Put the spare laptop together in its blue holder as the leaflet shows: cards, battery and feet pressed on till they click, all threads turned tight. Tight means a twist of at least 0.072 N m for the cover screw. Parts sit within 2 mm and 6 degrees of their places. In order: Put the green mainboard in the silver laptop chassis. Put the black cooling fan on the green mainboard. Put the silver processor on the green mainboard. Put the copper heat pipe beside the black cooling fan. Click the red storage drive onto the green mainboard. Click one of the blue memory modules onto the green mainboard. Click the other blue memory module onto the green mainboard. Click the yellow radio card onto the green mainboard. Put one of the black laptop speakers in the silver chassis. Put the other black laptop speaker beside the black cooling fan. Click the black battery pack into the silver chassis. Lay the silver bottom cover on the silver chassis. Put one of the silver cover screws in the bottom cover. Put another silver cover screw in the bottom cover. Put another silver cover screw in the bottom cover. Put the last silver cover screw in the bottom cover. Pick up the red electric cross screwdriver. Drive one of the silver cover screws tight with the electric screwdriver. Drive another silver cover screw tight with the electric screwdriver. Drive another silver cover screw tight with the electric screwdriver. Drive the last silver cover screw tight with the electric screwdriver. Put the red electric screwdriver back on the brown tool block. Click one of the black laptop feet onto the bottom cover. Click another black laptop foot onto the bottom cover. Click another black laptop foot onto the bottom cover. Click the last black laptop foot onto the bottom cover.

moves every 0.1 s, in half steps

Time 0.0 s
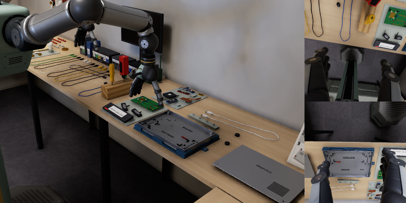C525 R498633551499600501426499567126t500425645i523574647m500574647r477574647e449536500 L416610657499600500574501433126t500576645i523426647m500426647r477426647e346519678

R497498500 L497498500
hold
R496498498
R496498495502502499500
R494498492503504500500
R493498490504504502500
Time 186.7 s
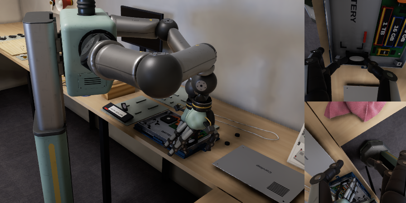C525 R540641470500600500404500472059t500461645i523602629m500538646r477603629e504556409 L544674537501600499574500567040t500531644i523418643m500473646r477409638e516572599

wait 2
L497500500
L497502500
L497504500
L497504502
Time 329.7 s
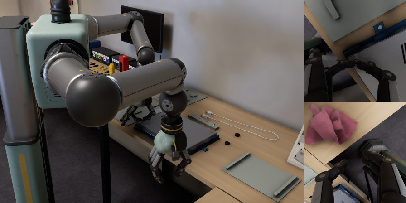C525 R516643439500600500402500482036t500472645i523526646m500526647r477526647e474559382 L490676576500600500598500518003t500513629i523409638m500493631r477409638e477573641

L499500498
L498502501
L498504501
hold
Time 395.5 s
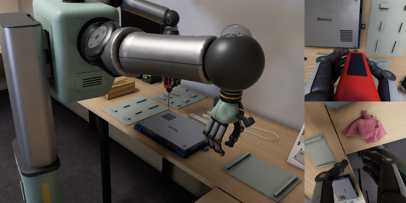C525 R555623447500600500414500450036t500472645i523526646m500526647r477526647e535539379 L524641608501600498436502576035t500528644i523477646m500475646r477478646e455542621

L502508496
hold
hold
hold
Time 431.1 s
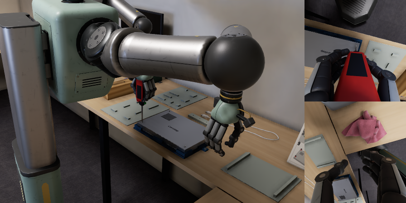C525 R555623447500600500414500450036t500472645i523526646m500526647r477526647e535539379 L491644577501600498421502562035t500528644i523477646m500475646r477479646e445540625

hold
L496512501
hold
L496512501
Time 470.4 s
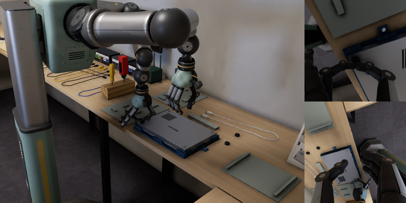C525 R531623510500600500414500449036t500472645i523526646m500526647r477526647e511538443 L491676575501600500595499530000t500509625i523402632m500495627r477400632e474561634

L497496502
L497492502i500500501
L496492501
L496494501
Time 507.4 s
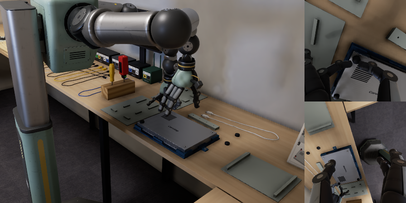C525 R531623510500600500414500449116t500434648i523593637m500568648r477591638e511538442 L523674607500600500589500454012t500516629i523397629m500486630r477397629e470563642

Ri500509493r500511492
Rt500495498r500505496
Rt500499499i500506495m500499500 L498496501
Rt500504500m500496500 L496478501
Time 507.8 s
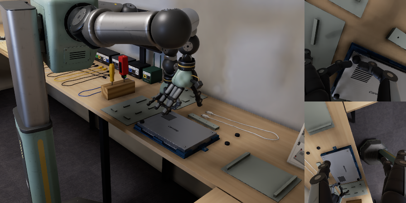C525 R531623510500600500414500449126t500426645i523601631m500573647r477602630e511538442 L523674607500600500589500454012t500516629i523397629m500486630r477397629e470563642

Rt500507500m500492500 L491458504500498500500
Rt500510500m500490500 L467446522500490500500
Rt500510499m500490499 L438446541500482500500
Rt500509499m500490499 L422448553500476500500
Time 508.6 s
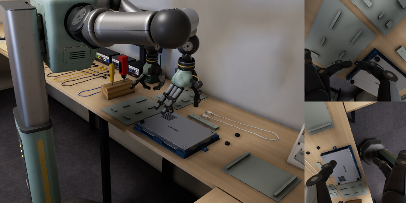C525 R531623510500600500414500449089t500443645i523602630m500550646r477601630e511538442 L500654623500600500598500479012t500516629i523397629m500486630r477397629e451551670

Rt500508500m500488492 L419454553500474500500e429468555
Rt500509500m500488488 L419454555500474503500e429448548
Rt500509498m500490487 L421454554500476503500e423448545
Rt500509495m500490491 L421452554500476500500e414464542
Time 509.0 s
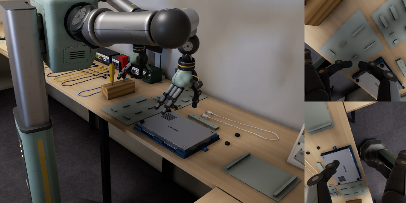C525 R531623510500600500414500449065t500451645i523602630m500534635r477601630e511538442 L483644635500600500600500498012t500516629i523397629m500486630r477397629e434542682

Rt500509492m500490495 L419454553500476500500e411466534
Rt500509490m500497499 L421454554500476503500e407458529
Rt500510488m500497500 L421454554498474501500e399470525
Rt500510491m500498500 L419454553500474500500e392486523
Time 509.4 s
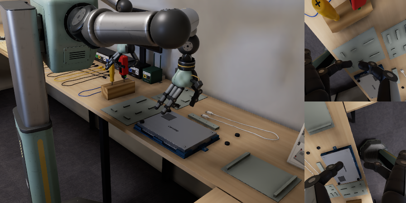C525 R531623510500600500414500449045t500464635i523602630m500527631r477601630e511538442 L466634647500600500598500517012t500516629i523397629m500486630r477397629e412534689

Rt500509494m500497500 L418454554501476502500e389486515
Rt500507498 L419454555500476503500e391484504
Rt500497503m500496498r500501499 L422458556498474501500e383500500
Rt500503501m500499500 L427470559500476500500
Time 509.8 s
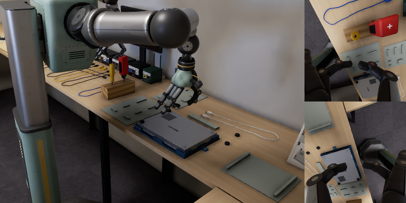C525 R531623510500600500414500449034t500472629i523602630m500524630r477601630e511538442 L449624658500600500593500536012t500516629i523397629m500486630r477397629e386533691

Rt500503500r500502498 L430484567501476502500e404532492
Rm500501501 L444494562501480502500e426518488
L459502548501484502500e449504488
Rm500501500 L474502529e474498492
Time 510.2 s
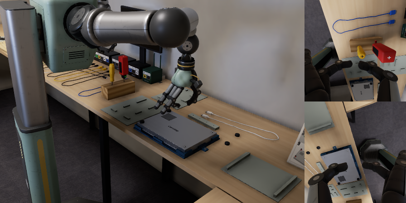C525 R531623511500600500414500449032t500474629i523602630m500523631r477601631e511538442 L436622671500600499587500549012t500516629i523397629m500486630r477397629e367538689

L490500510501496502500
hold
hold
hold
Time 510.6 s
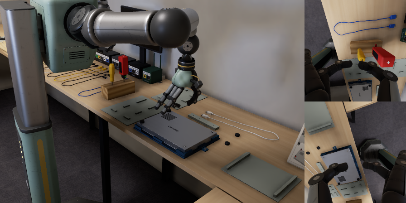C525 R531623511500600500414500449032t500474629i523602630m500524631r477601631e511538442 L435622673499600500586501551012t500516629i523397629m500486630r477397629e366538688

hold
hold
L499498498
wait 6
B503495500
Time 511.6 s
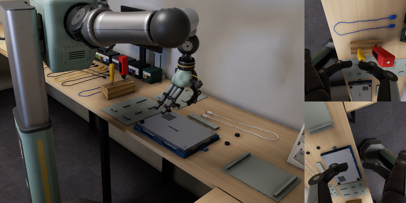C525 R531623511500600500414500449032t500474629i523602630m500524631r477601631e511538442 L436622672499600500586501551012t500516629i523397629m500486630r477397629e367538688

B510483500
L502498496 B518470500
B523461500
B523461500
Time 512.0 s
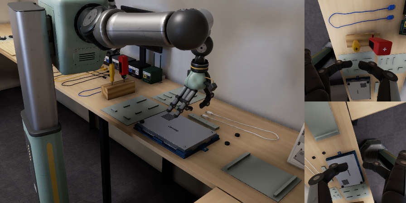C525 R545623503500600500414500449032t500474629i523602630m500524631r477601631e523538436 L449622665500600500586500551012t500516629i523397629m500486630r477397629e379537682

B519468500
B512480500
hold
hold
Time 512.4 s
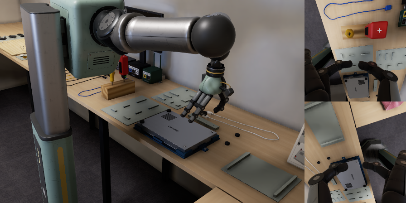C525 R553623498499600500414500449032t500474629i523602630m500524631r477601631e533538430 L457622660499600500586501551012t500516629i523397629m500486630r477397629e387538676

hold
hold
hold
hold
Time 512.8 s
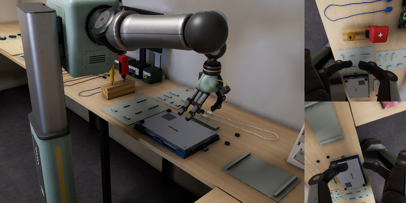C525 R552623499500600500414500449032t500474629i523602630m500524631r477601631e532538431 L456622661499600500586500551012t500516629i523397629m500486630r477397629e387538677

hold
hold
hold
hold
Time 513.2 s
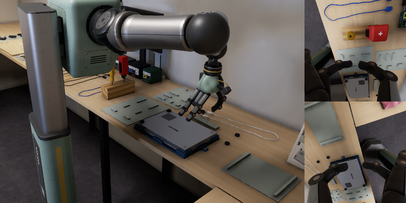C525 R551623499500600500414500449032t500474629i523602630m500524631r477601631e532538431 L456622661500600500586500551012t500516629i523397629m500486630r477397629e387538677

R511510514500494500500
R524524529500486500500
R537538547500476500500
R545546561500470500500e556482575
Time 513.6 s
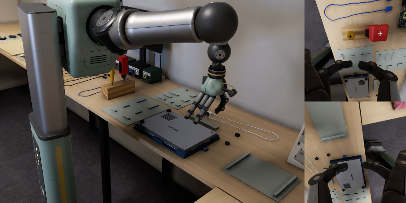C525 R558629507499600500421499438032t500474629i523602630m500524631r477601631e538534439 L457622661499600500586500551012t500516629i523397629m500486630r477397629e388538677

R550550567500468500500e559504583
R549550566502470499500e551516575
R548550564502470499500e545524574
R548550564502468499500e543530581
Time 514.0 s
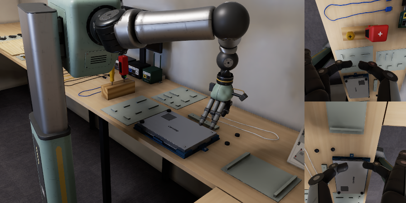C525 R569641522499600499438499422032t500474629i523602630m500524631r477601631e550536457 L456622661499600500586501551012t500516629i523397629m500486630r477397629e387538677

R548550564502468499500
R549552566502468499500
R549552566502468499500
R550550567502468499500
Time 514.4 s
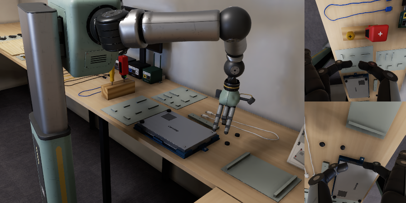C525 R580653537499600500459499409032t500474629i523602630m500524631r477601631e557541475 L456622661499600500586501551012t500516629i523397629m500486630r477397629e387538677

R551548565502470499500
R549548563500470497500e510546587
R549552563500468497500
R551554565500468500500
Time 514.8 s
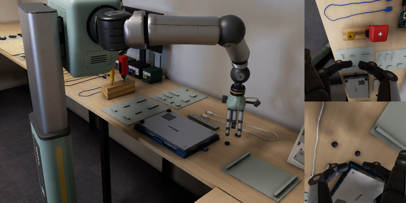C525 R591664551500600500482499402032t500474629i523602630m500524631r477601631e560550495 L456622661499600500586500551012t500516629i523397629m500486630r477397629e387538677

R551552565500468500500e488560604
R547552563502470499500
R536542548502476499500
R528528534500482497500
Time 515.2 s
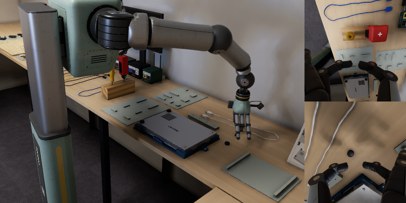C525 R601675564499600500502500400032t500474629i523602630m500524631r477601631e556562516 L456623661499600500586501551012t500516629i523397629m500486630r477397629e387538677

R515512516
R504502502
R499498496502500499500
hold
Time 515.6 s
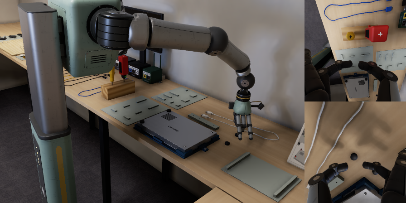C525 R602676565500600500505500400032t500474629i523602630m500524631r477601631e554565521 L456622661500600500586500551012t500516629i523397629m500486630r477397629e387538677

hold
hold
hold
hold
R498498494
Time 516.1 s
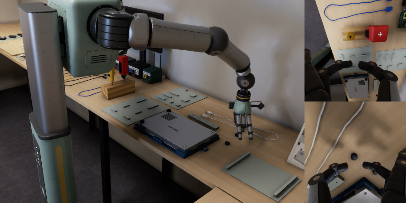C525 R602676565500600500505500400032t500474629i523602630m500524631r477601631e554564520 L456622661499600500586501551012t500516629i523397629m500486630r477397629e387538677

hold
hold
R498498497
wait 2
R499508498
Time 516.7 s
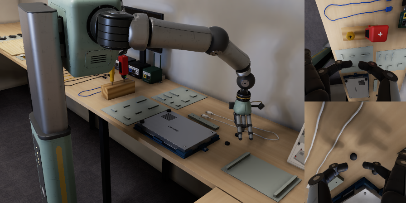C525 R602676565500600500505500400032t500474629i523602630m500524631r477601631e555564520 L456622661499600500586501551012t500516629i523397629m500486630r477397629e387538677

R497520500
R497530502
R500532503e480546527
R498528501e481544522
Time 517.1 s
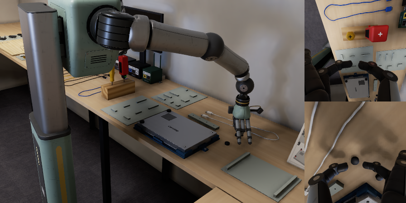C525 R602682566500600500505500400032t500474629i523602630m500524631r477601631e552570524 L456622661499600500586501551012t500516629i523397629m500486630r477397629e387538677

R498518494e486532515
R498510497e488520514
R498506497
hold
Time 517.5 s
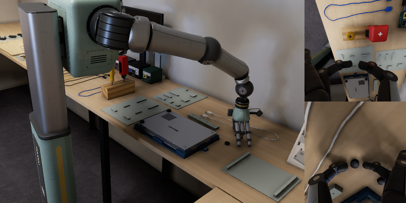C525 R602685566500600500505500400032t500474629i523602630m500524631r477601631e550575525 L456622661499600500586500551012t500516629i523397629m500486630r477397629e387538677

hold
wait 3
Rt500503500m500496500r500502498
Rt500507500m500493500
Rt500510500m500495500
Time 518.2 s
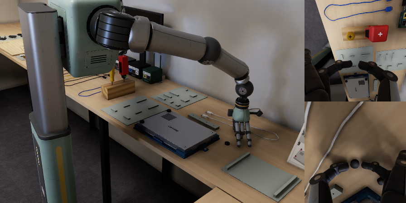C525 R602685566500600500505500400025t500478629i523602630m500520631r477601631e550575525 L456622661499600500586501551012t500516629i523397629m500486630r477397629e387538677

Rt500504500m500495500r500502498
Rt500502500m500495500
Rt500501500
Rt500502500
Rt500499499m500498499r500501499
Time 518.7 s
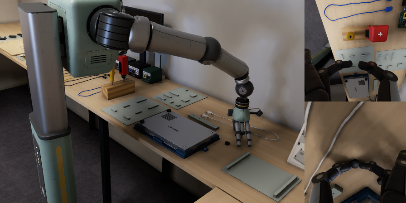C525 R602685566500600500505500400017t500481630i523602630m500516631r477600631e550575525 L456622661499600500586500551012t500516629i523397629m500486630r477397629e387538677

Ri500498501r500500499
Rt500501499i500497502m500496499r500499500
Ri500497502m500497499
Rr500501499
